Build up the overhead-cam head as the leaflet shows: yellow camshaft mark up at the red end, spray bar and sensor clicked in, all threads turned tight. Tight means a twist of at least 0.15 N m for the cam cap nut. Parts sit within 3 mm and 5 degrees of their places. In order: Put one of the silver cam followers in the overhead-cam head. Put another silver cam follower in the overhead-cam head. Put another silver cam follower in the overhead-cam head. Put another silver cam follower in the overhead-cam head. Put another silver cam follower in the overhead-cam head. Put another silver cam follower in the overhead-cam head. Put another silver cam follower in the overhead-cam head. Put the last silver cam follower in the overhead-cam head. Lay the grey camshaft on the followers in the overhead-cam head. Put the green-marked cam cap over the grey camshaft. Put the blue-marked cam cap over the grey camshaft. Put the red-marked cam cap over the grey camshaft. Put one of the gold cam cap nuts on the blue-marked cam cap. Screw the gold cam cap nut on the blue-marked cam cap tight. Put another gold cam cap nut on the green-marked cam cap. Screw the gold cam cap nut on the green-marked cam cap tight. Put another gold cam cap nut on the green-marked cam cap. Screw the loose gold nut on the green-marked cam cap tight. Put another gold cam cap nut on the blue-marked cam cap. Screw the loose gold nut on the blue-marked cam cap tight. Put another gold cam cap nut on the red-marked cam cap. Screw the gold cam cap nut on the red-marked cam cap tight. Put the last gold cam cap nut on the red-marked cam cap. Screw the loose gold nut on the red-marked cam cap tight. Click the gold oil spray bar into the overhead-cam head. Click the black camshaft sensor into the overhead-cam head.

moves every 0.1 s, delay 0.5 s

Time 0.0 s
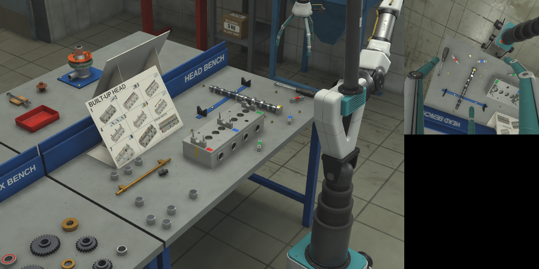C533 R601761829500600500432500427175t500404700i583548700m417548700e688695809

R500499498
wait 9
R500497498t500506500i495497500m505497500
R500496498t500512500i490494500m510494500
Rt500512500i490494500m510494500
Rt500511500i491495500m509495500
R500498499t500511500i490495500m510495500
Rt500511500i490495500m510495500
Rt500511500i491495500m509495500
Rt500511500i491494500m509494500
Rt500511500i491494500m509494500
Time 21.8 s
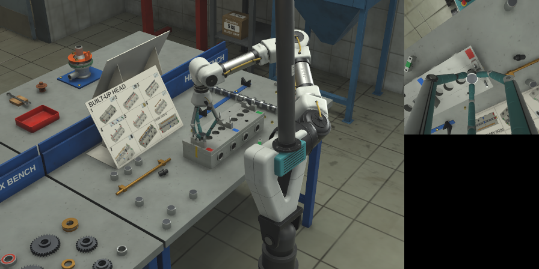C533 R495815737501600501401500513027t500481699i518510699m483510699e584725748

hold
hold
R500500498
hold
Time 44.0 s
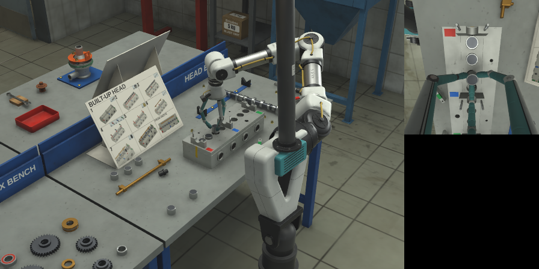C533 R509818755500600500461500592026t500483699i517511699m482511699e599727749

hold
hold
R500499499t500509497i487493496m514492495
Rt500503499i496498499m505497499
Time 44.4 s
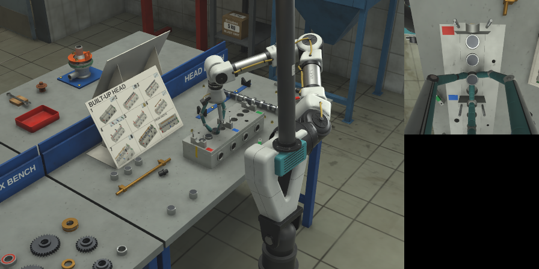C533 R509822755500600500461500592026t500482699i517511699m482511699e598729749

Rt500499500i501500500m499500500
Rt500499500i501501500m499501500
Rt500498500i501501500m499501500
Rt500498500i502501500m498501500
Rt500494500i504502500m496502500
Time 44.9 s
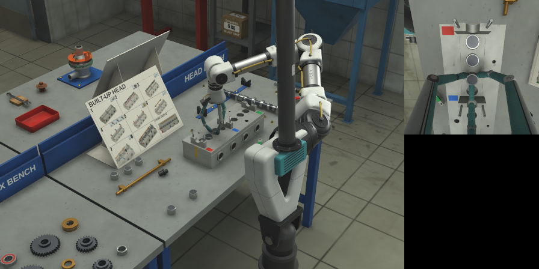C533 R509822755500600500461500592027t500482699i517511699m482511699e598729749

Rm497502500
Ri501500500m499500500
hold
R500497498t500498500i502500500m499500500
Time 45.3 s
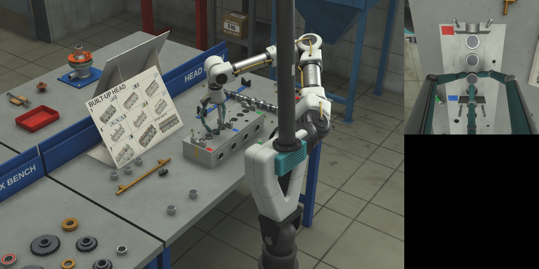C533 R509822755500600500461500592031t500480700i519512699m480512700e598729749

R500490498i502501500
R500481497500499500500
R499469494500497500500e504488495
R498461488500494500500
R497459474500492500500
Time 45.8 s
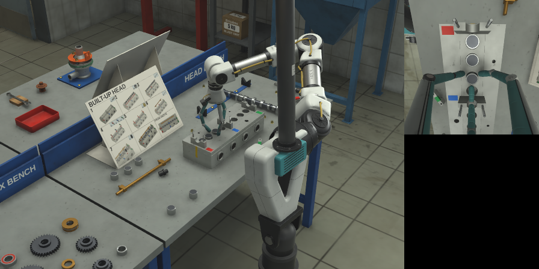C533 R509822755500600500461500592039t500474700i522513699m477513700e598729749

R496463459500489500500
R495475442500487500500
R492487430500485500500e488484494
R490501423500483499500e479484495
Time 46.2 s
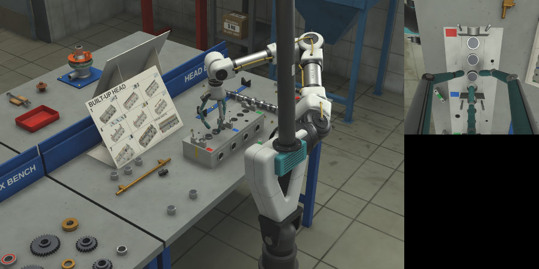C533 R509816754500600500460500592043t500472700i524514699m476514700e599727749

R487510421500482499500
R484517421500481500500
R481520421499480500500
R477521423499480500500e446492493
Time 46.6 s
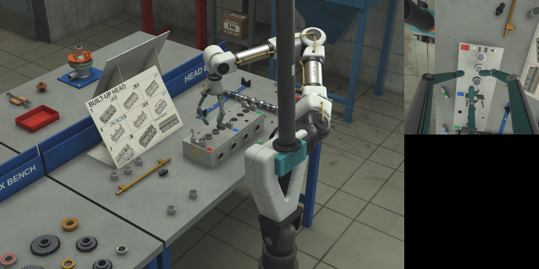C533 R507806741500600500449500586043t500472700i524514699m476514700e599722746

R474521424499479500500e438493489
R469521425499480500500e432495485
R466521427499480500500e428500481
R461521429499480501500e427504477
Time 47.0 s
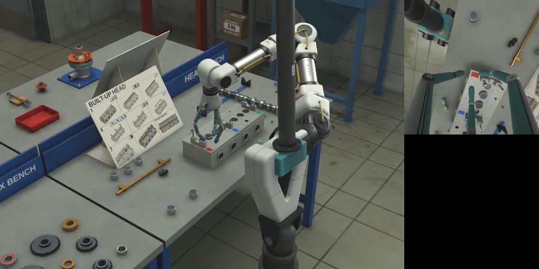C533 R503809716500600501433499574043t500472700i524514699m476514700e589716744

R459520433499481501500e428510474
R459519437499483501500e433512472
R460518443499485501500e439515471
R462517451499487501500e447515471
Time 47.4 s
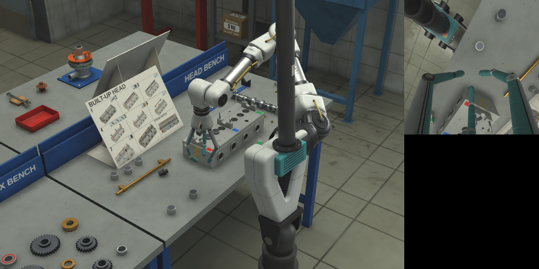C533 R495816692501600501418500557043t500472700i524514699m476514700e569713740

R465516458499489501500
R470514464499491501500
R476513469500493501500
R483513476500494501500
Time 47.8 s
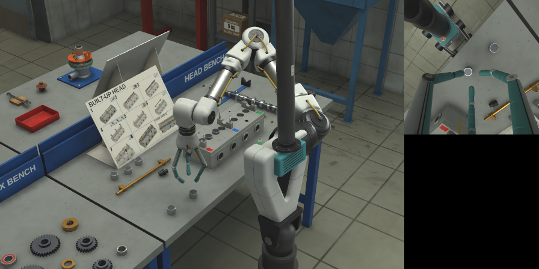C533 R484822673501600501409500540043t500472700i524514699m476514700e544714731

R490512482
R495508489
R498504494500499500500
hold
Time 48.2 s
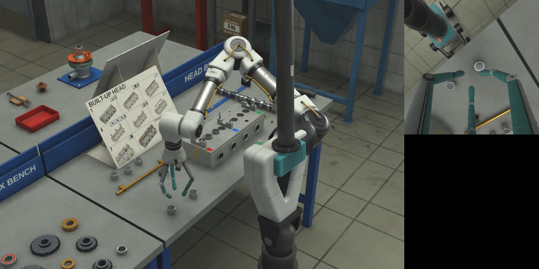C533 R471828657500600500404500527043t500472700i524514699m476514700e528719721

R500500499
hold
hold
hold
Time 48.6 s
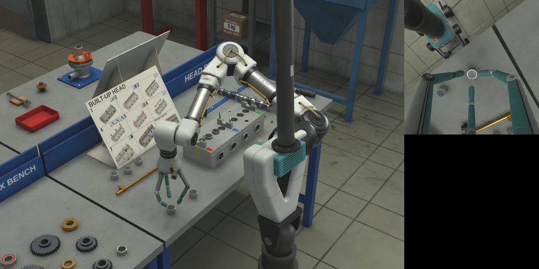C533 R468832652500600500403500523043t500472700i524514699m476514700e521722717

R500505499
R500511499
R499516499
R499517500e496507500
R500515499
R500512499
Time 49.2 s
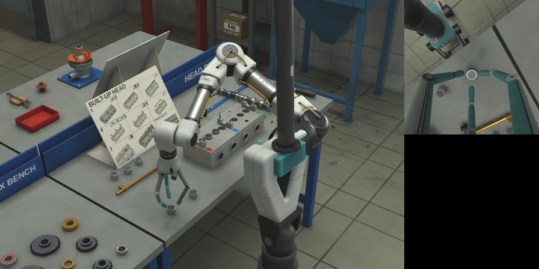C533 R467832652500600500403500522043t500472700i524514699m476514700e521723716

hold
hold
hold
Rt500503500i498499500m503499500
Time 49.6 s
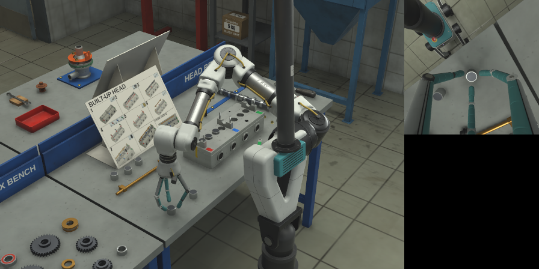C533 R467837652500600500403500522043t500472700i524514699m476514700e520725716

Rt500505500i496498500m505498500
Rt500505500m505497500
Rt500505500i496498500m505497500
Rt500505500i496498500m505497500
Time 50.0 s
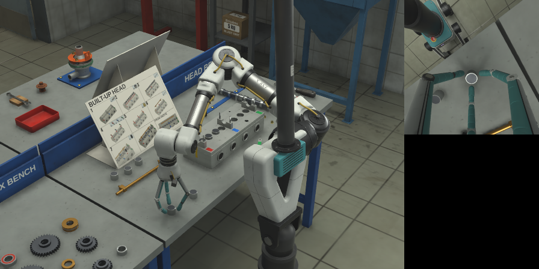C533 R467840652500600500403500522043t500472700i524514699m476514700e519726716

Rt500505500i496498500m505497500
Rt500501500i500499500m501499500
Rt500506498i493496498m508495497
Rt500511496i487492495m514491494
Rt500515494i482490493m519489492
